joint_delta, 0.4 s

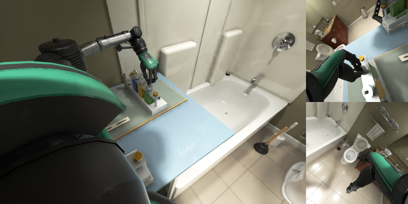R joints 97 72 -42 93 81 -108 16, 423 -421 512, 0 0 -100, 100 0 0, 96, tips 15 -12 123, 21 106 124, 4 106 125, -13 107 122, -28 104 102. L joints 79 80 -79 67 125 -94 -99, 401 502 192, 0 0 -100, -6 100 0, 13, tips 14 -32 124, 25 -60 125, 6 -61 124, -10 -43 56, -22 -42 51. Torso joints 351. Base. Head 50 42. Camera 68 63 554, 46 57 -69, 76 -65 -3

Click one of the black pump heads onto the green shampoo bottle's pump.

R500499500500499500501500 L498500499498500501497503t500501500i500498500m500498500r500501500l501501500 B500500500 E499499
